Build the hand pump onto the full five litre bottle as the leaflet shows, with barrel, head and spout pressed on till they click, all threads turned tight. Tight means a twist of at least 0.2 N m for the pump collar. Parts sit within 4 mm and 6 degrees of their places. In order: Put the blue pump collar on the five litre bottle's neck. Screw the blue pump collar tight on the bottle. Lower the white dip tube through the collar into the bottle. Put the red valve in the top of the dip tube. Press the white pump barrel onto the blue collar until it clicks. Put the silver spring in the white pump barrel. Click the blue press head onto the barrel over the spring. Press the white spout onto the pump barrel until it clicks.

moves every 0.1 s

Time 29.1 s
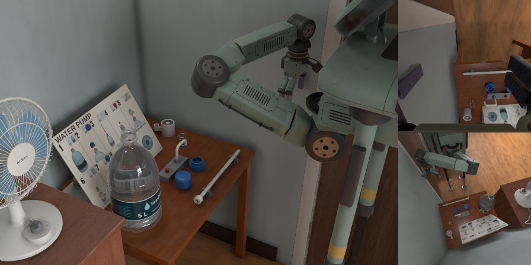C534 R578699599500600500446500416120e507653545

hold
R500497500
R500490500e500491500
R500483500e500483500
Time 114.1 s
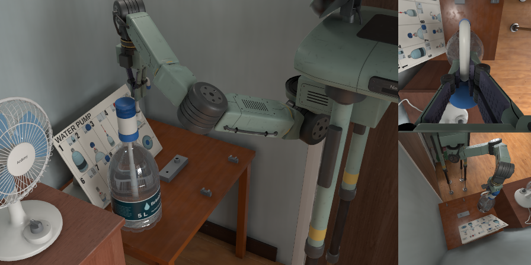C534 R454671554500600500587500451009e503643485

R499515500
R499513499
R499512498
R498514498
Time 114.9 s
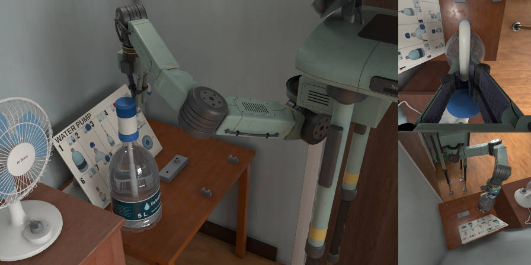C534 R455675554498600500587501451009e502645484

R499506499
R499502500
R500499500
R500498501
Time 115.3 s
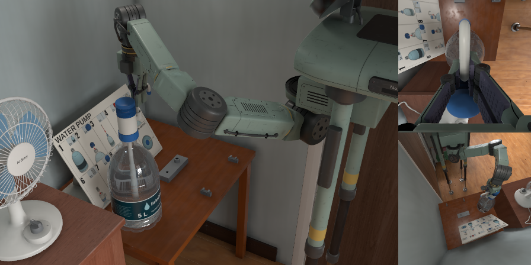C534 R454674554499600500587501451009e502645484

hold
hold
R500500500500500500519
R500501500
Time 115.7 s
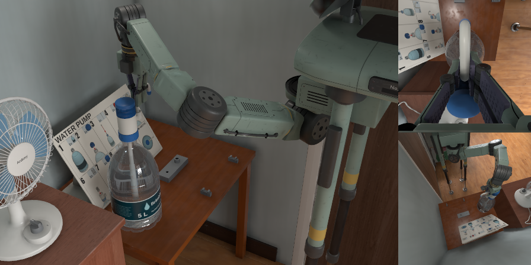C534 R454674554499600499587500451013e502645484

hold
R500501500
hold
hold
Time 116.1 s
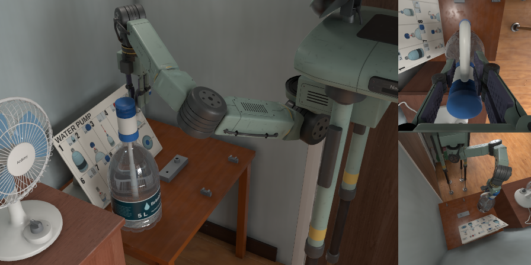C534 R454675554499600500587500451028e502645484

R500494500
R500485500
R501473500
R503465500500500500540
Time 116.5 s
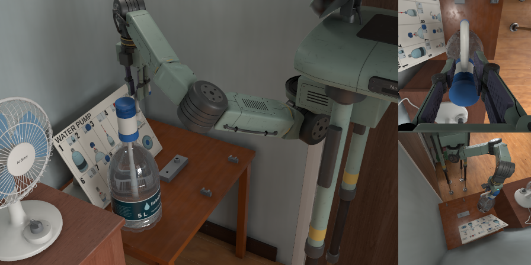C534 R455666554499600500587500451028e503642486

R511466498500500500540
R523473494500500500540
R538483490500500500540
R550491488500500500540
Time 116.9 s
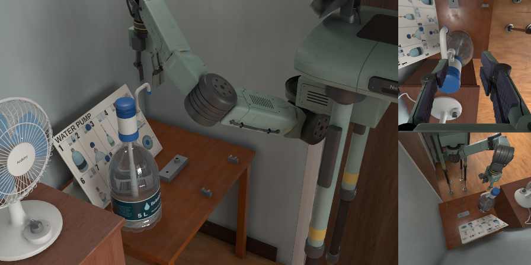C534 R467656551499600500587501451055e507636483

R552498487500500499539
R547501488e514505477
R533502492e507507486
R520502496
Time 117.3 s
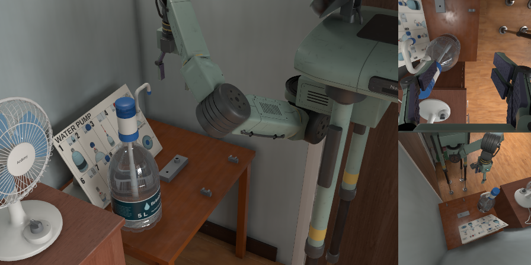C534 R485656547499600500587501451089e514637474

R509501498
hold
hold
R500501500
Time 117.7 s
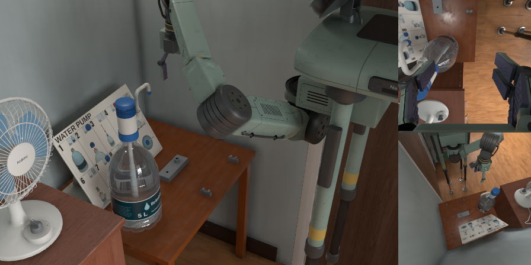C534 R486656547500600500587500451089e515637473

hold
hold
hold
hold
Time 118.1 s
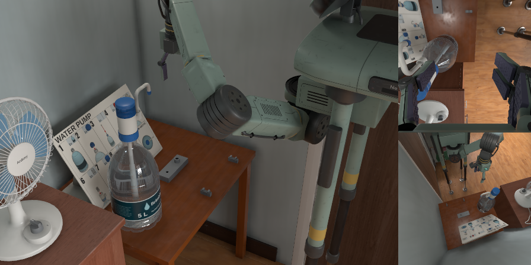C534 R486656547500600500587500451089e515637473

hold
hold
hold
hold
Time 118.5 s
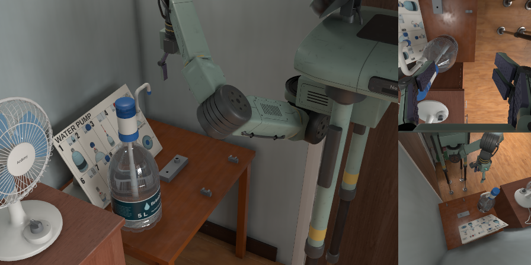C534 R486656547500600500587500451089e515637473

done
